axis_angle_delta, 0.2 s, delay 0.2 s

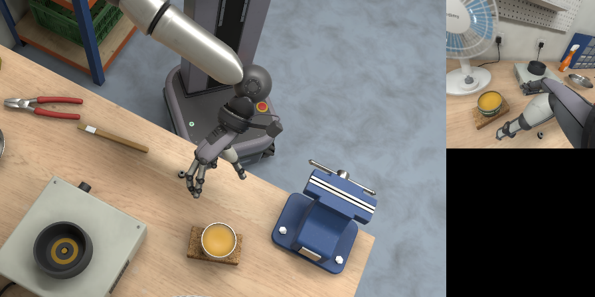R 569 -284 154, 60 4 -80, 7 -100 0, 81, tips 12 -10 103, 20 89 104, 5 89 105, -8 34 56. Camera 827 -460 1002, -35 22 -91, 31 94 11

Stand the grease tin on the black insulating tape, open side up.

position: -2.2 0.6 1.4; rotation: 0.18 0.93 -0.32 0.2; gripper: 8.0; thumb: 0.0 0.0 0.0; index: 0.0 0.0 0.0; middle: 0.0 0.0 0.0; ring: 0.0 0.0 -0.1
